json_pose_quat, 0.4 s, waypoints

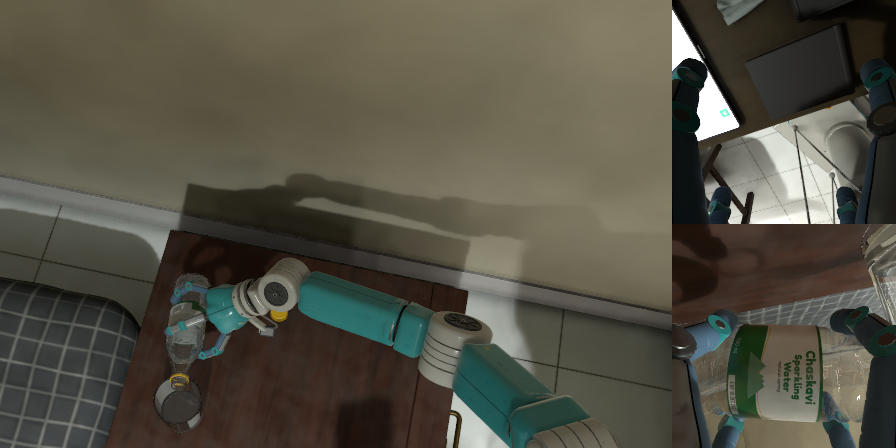R 493 -699 523, 77 -7 -63, 60 38 70, 79, tips 0 -50 123, 50 0 123, 0 43 123, -44 0 123. L 414 -61 726, 0 0 -100, 0 -100 0, 126, tips 0 73 123, 73 0 123, 0 -73 123, -73 0 123. Camera 445 -139 2088, -14 -40 -91, -97 22 5
{"right": {"position": [0.493, -0.699, 0.523], "rotation": [0.374, 0.514, 0.742, 0.213], "gripper": 0.079, "thumb": [0.000, -0.050, 0.123], "index": [0.050, 0.000, 0.123], "middle": [0.000, 0.043, 0.123], "ring": [-0.044, 0.000, 0.123]}, "left": {"position": [0.414, -0.061, 0.726], "rotation": [0.000, -1.000, -0.001, 0.001], "gripper": 0.126, "thumb": [0.000, 0.073, 0.123], "index": [0.073, 0.000, 0.123], "middle": [0.000, -0.073, 0.123], "ring": [-0.073, 0.000, 0.123]}}

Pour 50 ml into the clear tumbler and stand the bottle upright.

{"right": {"position": [0.494, -0.696, 0.519], "rotation": [0.359, 0.527, 0.727, 0.252], "gripper": 0.065, "thumb": [0.000, -0.035, 0.122], "index": [0.031, 0.000, 0.121], "middle": [0.000, 0.024, 0.119], "ring": [-0.026, 0.000, 0.120]}, "left": {"position": [0.414, -0.060, 0.726]}}
